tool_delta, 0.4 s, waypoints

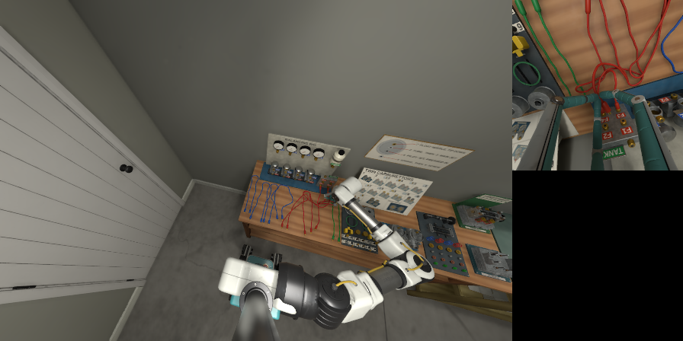R 477 1055 414, 4 98 17, -46 -14 88, 1, tips 0 -4 199, 10 5 200, -4 2 201. Base. Camera 1184, 0 86 51, 100 1 0

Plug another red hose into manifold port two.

R464517531498498530542t500524489i466481482m533481480 B500500500
